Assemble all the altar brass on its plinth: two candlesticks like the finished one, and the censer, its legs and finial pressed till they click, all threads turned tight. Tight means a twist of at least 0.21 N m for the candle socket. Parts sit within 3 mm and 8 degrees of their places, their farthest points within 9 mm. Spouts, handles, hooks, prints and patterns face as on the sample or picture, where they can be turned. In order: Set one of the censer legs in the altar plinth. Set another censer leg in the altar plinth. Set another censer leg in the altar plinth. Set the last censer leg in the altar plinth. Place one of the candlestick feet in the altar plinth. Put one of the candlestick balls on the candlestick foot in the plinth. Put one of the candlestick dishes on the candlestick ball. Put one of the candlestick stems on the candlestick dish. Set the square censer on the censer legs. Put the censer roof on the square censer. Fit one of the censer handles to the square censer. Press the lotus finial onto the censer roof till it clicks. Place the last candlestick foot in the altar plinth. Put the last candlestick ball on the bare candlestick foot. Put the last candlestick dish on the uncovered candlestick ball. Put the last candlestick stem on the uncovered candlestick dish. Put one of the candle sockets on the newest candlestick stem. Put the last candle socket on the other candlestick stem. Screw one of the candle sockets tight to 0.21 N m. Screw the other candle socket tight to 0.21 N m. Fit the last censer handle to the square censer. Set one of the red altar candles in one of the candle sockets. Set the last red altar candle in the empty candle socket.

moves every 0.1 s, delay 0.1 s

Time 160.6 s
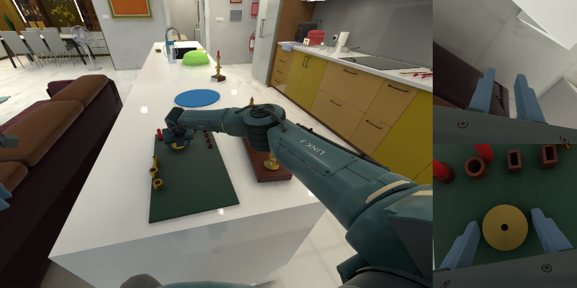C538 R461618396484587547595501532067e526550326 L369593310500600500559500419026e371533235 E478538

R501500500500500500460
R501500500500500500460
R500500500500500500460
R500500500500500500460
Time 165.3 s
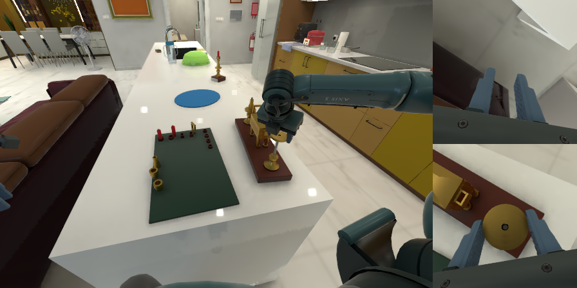C538 R553582360532587537575500434053e602527309 L369594310500600500559500419026e371534235 E478538

R500510499
R500522499e498503502
R500531500e498505503
R500532500e497506504
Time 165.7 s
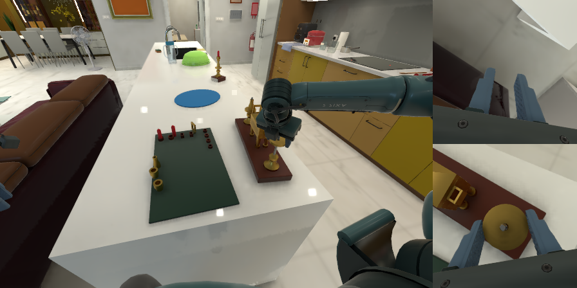C538 R553590360532587537575500434053e602528310 L369594310500600500559500419026e371533235 E478538

R500525499
R500516499500500500510
hold
R500502500
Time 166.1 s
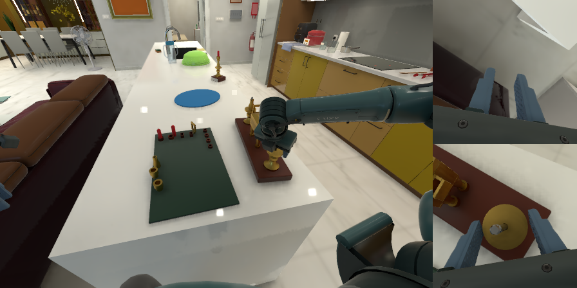C538 R553597360533587537575500434063e601530311 L369593310500600500559500419026e371533235 E478538

hold
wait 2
R497493497
R493485494
R482481493500497500500
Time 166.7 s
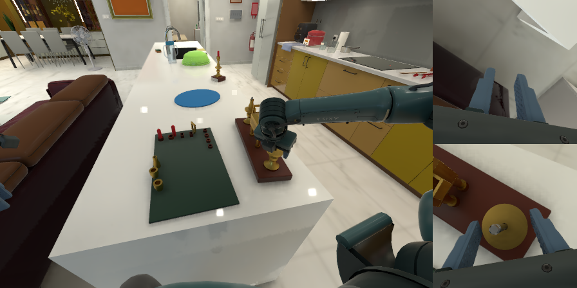C538 R551595359533587537575500434063e600529311 L369593310500600500559500419026e371533235 E478538

R471483493500494500500
R458492498500489500500
R449502503500486500500
R445507505500484500500e459494522
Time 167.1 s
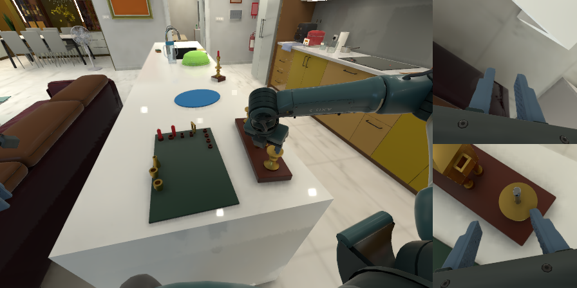C538 R538590358528587540582500443063e590526318 L369593310500600500559500419026e371533235 E478538

R443508506500484500474e458494520
R444507506500484500500e458497517
R444508505500484500500e460500514
R444508505500484501500e459503512
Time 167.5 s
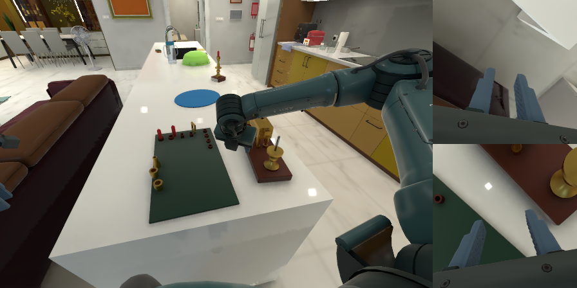C538 R515594361519587546593499463044e572525325 L369594310500600500559500419026e371534235 E478538

R443508505500484501500e459504510
R444508505500484500500
R444508505500484500500
R443508505501483501500
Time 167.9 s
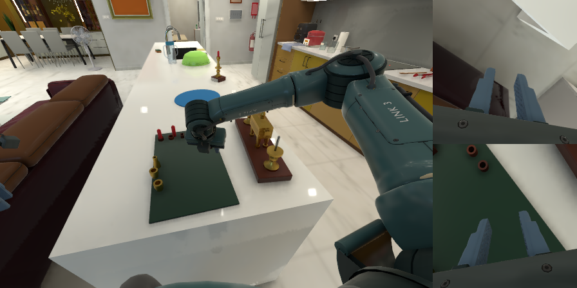C538 R491597363508587548599499485037e555527329 L369594310500600500559500419026e371534235 E478538

R444507505501483501500
R445507505500484500500
R444508505500484500500
R443508505500484501500e459510493
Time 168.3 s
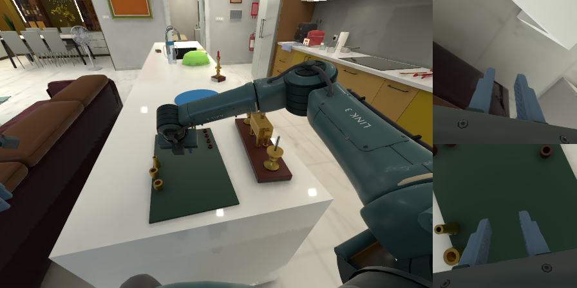C538 R467601366496587549600499509037e537532328 L369594310500600500559500419026e371534235 E478538

R447507504500485501500
R457505504501488500500
R470504503501491500500
R485502502500495501500
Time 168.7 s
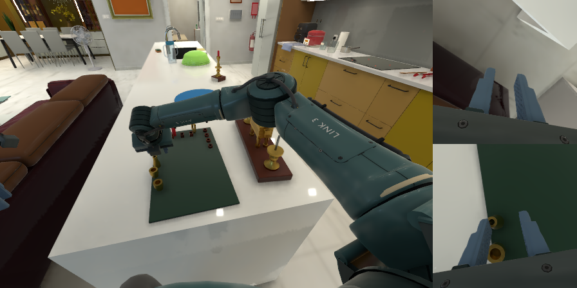C538 R445603368486587547595500530037e523536325 L370593310500600500559500419026e371533235 E478538

hold
hold
hold
R500508501
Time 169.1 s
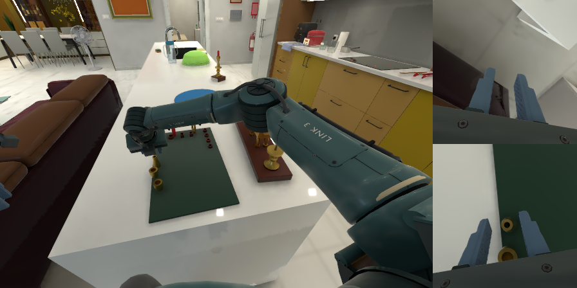C538 R444603368484587547595501532037e523537325 L369593310500600500559500419026e371533235 E478538

R500517501
R500527500500500499500
R500532500
R500526500
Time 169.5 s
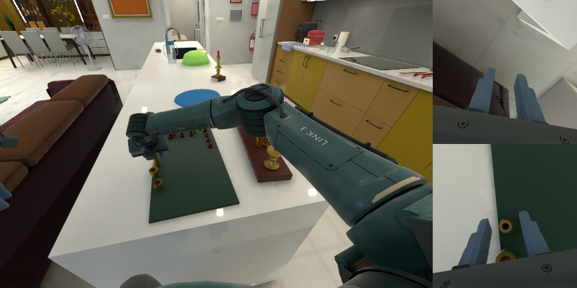C538 R444612368485587547595500532037e521542324 L369593310500600500559500419026e371533235 E478538

R500516500
hold
R500502500
hold
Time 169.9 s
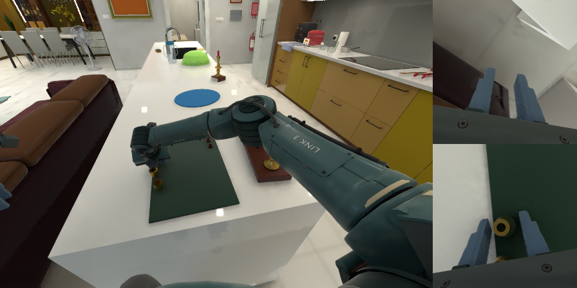C538 R444618368485587547595500531037e520545324 L369593310500600500559500419026e371533235 E478538

R500500500500500500463
hold
hold
hold
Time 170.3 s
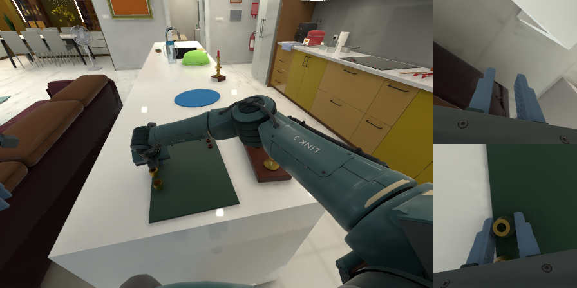C538 R444618368485587547595500531025e520545324 L369593310500600500559500419026e371533235 E478538

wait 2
R500495500
R500488500
R505477500501501500500
R515468500500504500500
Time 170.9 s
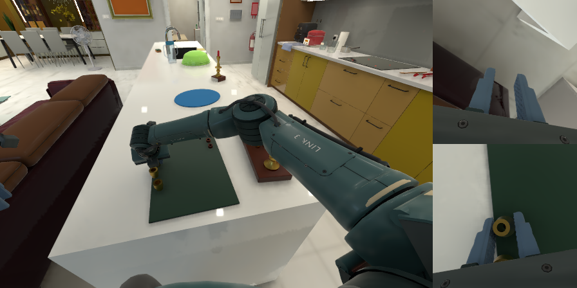C538 R444614368485587547595500531024e522542324 L369593310500600500559500419026e371533235 E478538

R528467499500508500500
R542473498500512500500
R550479498500514500500
R554482498499515500500e540479506
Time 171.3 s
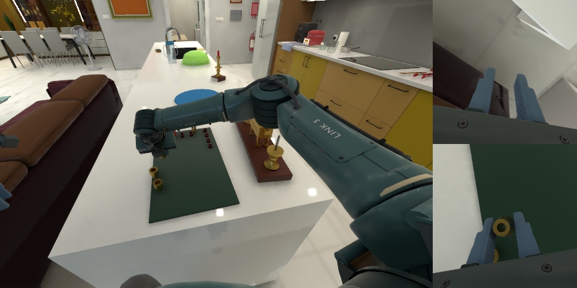C538 R460601367492587549599500516024e535533328 L369593310500600500559500419026e371533235 E478538

R555483498499515500500
R554483498500515500500
R554484497500515499500
R555483497500515499500
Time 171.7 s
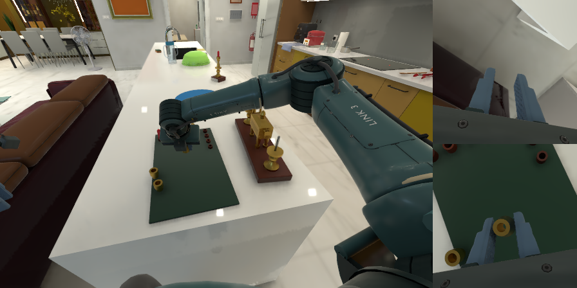C538 R480595366501587550600501498024e552526329 L369594310500600500559500419026e371534235 E478538

R555483497500516499500
R554483497499516500500e540487491
R554483498499515500500
R554483497500515499500
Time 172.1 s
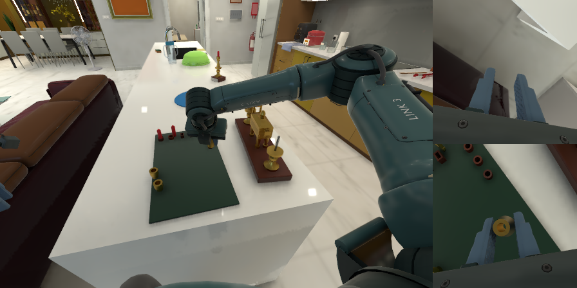C538 R503588364511587548597500476024e570521325 L369594310500600500559500419026e371534235 E478538

R555483497500515499500
R555483497500515500500
R554483497500516500500
R553483496499516500500
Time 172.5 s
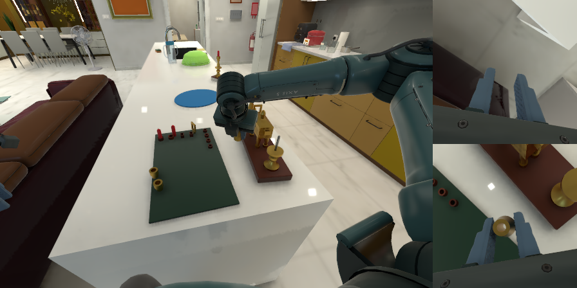C538 R528580362523587544588500453024e586521318 L369593310500600500559500419026e371533235 E478538

R553483496499515499500e534500479
R552484496500514499500e533502478
R543491497500512499500e526504482
R528502498500508500500
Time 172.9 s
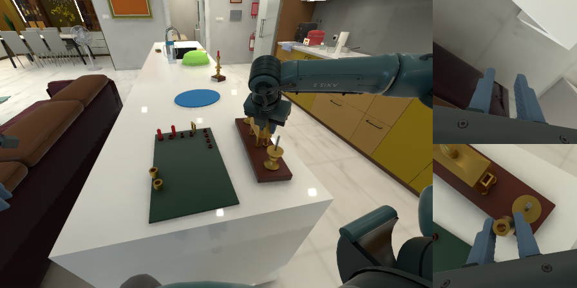C538 R547574360530587539579500438024e600522310 L369593310500600500559500419026e371533235 E478538

R514506500500504500500
R504504500
hold
hold
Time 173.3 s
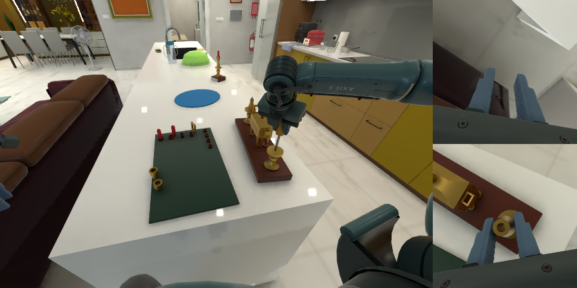C538 R552576360532587537575500434024e602524308 L369594310500600500559500419026e371534235 E478538

hold
R500501500
R501503500
R501504500
R500505500
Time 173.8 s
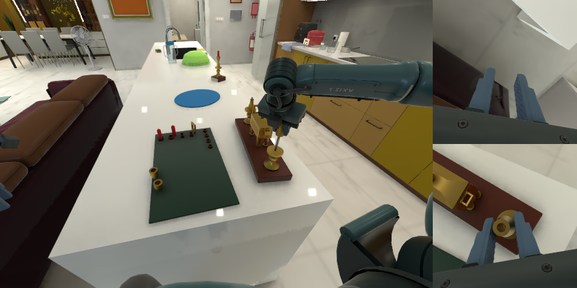C538 R552577360532587537575500434024e602524308 L369594310500600500559500419026e371533235 E478538

R500506500
R500506500
R500505499
R500505499
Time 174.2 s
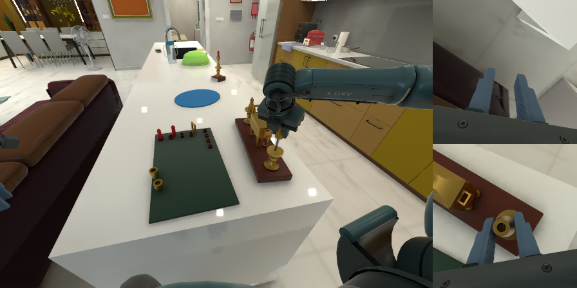C538 R552580360532587537575500434024e602525309 L369594310500600500559500419026e371533235 E478538

R500505500
R500505500
R500503500
hold
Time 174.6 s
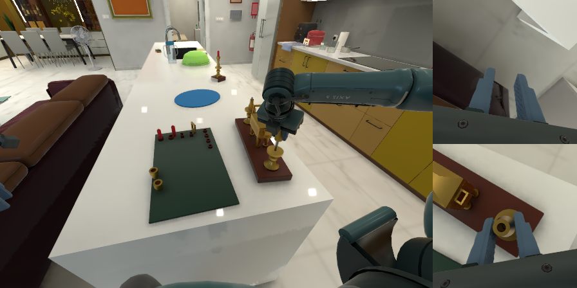C538 R552582360532587537575500434024e602526309 L369594310500600500559500419026e371533235 E478538

R499500500
hold
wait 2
R500507500499501499500
R500516500
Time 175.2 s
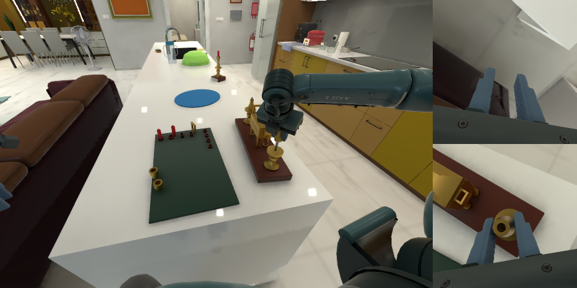C538 R552583360533587536575499434024e601526310 L369594310500600500559500419026e371534235 E478538

R501522500500500500500
R501522499
R500517499
R500511500500500500510
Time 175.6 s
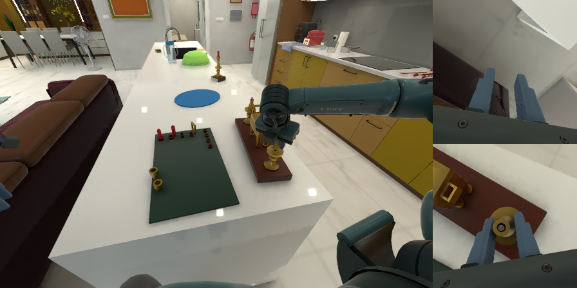C538 R553592360533587536575499434024e601529310 L369594310500600500559500419026e371533235 E478538

R500505500500500499509
hold
R500500500500500500500
hold
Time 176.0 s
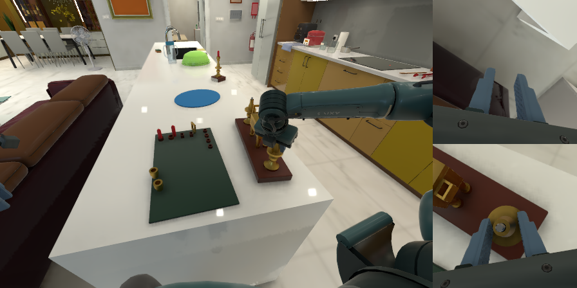C538 R553593360533587536575499434033e601529311 L369594310500600500559500419026e371533235 E478538

hold
R497493497 L508502505500498500516
R492486493 L518504511500497500500
R482483490499497501500e491488504 L531506518500495500500
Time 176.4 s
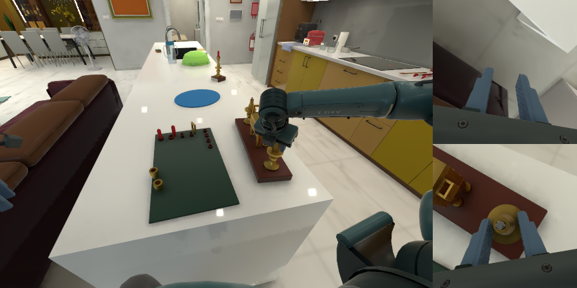C538 R551590359533587536575499434033e600528311 L373594312500600500561500421040e372534237 E478538

R471486488497494502500 L540507523500493500500
R458496489495490504500 L545508526500492500500
R449508490493487504500 L545509527500492500500
R445514491493485504500 L544509527500491500500
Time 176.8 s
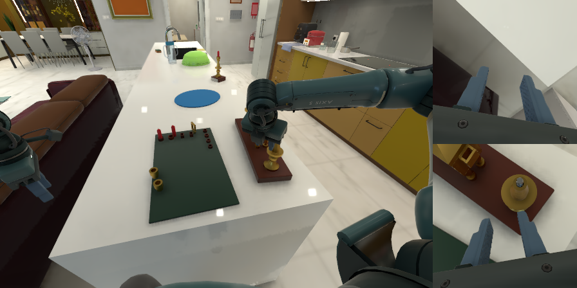C538 R535588354525591534583499444033e592525316 L391598322500600499569500428042e378534249 E478538

R446514491493486505500e466499518 L544509526501491499500
R456512492494488504500e472497513 L546509526501492499500
R470508494496492503500e480501509 L545508527500492500500
R485504497498495502500e491501504 L545508527500492500500
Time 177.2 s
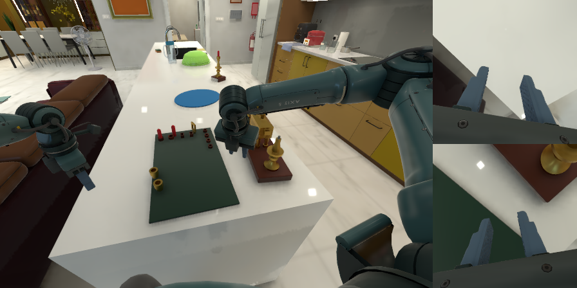C538 R517593351515594530591499459033e580524322 L410601334500600499578500437042e388536263 E478538

R495502499499498501500e498500501 L545509526501492500500
R500500500 L545508526501492500500
L545508526500492500500
L545509527500492500500
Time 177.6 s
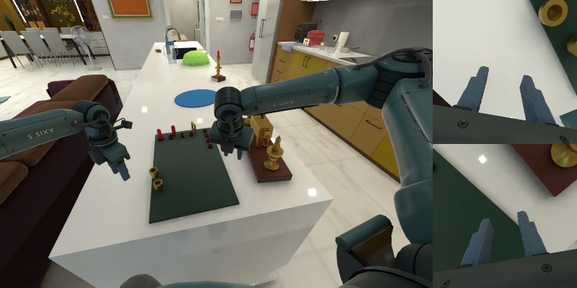C538 R515593351513595529592499461033e579524323 L432605346500600499586499449042e402539275 E478538

L542508526501492500500
L534507520501493500500
L524504514501495500500
L511502507
